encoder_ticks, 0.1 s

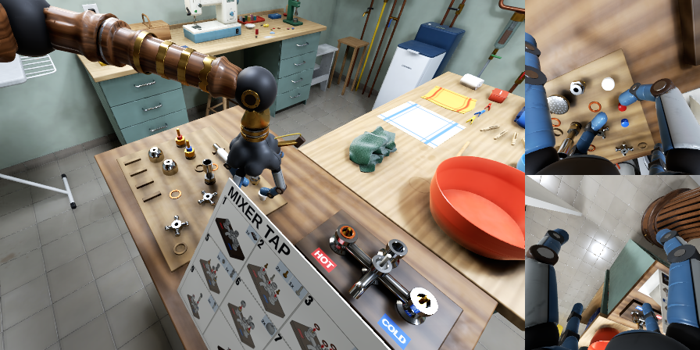R joints -37 103 81 117 74 91 8, 557 -415 323, 0 0 -100, 0 100 0, 195, tips 0 -110 179, 109 0 179, 0 109 179, -109 0 179. L joints 71 86 -103 107 -98 78 -19, 619 442 67, 1 0 -100, 56 -83 1, 36, tips 0 28 162, 146 0 158, 0 -28 162, -144 0 159. Torso joints 358. Base. Camera 439 43 569, 32 62 -71, 91 -41 4
1631,3225,2974,3380,2893,3088,2142,195,0,-110,179,109,0,179,0,109,179,-109,0,179,2856,3029,880,3262,936,2940,1833,36,0,28,162,146,0,158,0,-28,162,-144,0,159,358,0,0,2048

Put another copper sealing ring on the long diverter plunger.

1632,3225,2974,3380,2893,3088,2143,195,0,-110,179,109,0,179,0,109,179,-109,0,179,2895,3030,863,3268,931,2928,1708,36,0,28,162,146,0,158,0,-27,162,-146,0,157,358,0,0,2048
